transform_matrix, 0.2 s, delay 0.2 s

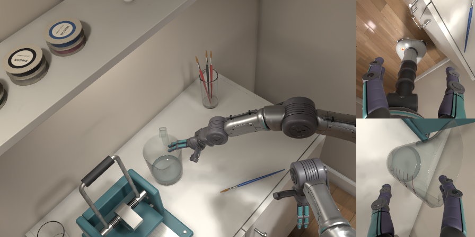R 564 -286 927, 66 -12 -74, 73 -13 67, 71, tips 0 -43 99, 8 38 100, -8 41 100. L 273 -41 1006, 0 0 -100, 0 -100 0, 83, tips 0 50 96, 8 -49 97, -8 -49 97. Camera 491 407 2005, 6 -61 -79, -99 4 -10
right matrix: 0.173 0.730 0.661 0.564 0.985 -0.125 -0.119 -0.286 -0.004 0.672 -0.741 0.927; gripper: 0.071; thumb: 0.000 -0.043 0.099; index: 0.008 0.038 0.100; middle: -0.008 0.041 0.100
left matrix: 1.000 0.000 -0.001 0.273 0.000 -1.000 0.000 -0.041 -0.001 0.000 -1.000 1.006; gripper: 0.083; thumb: 0.000 0.050 0.096; index: 0.008 -0.049 0.097; middle: -0.008 -0.049 0.097

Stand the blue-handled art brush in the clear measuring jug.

right matrix: 0.173 0.730 0.661 0.564 0.985 -0.126 -0.119 -0.286 -0.004 0.672 -0.741 0.932; gripper: 0.083; thumb: 0.000 -0.047 0.096; index: 0.008 0.045 0.097; middle: -0.008 0.046 0.097
left matrix: 1.000 0.000 0.000 0.273 0.000 -1.000 0.000 -0.041 0.000 0.000 -1.000 1.006
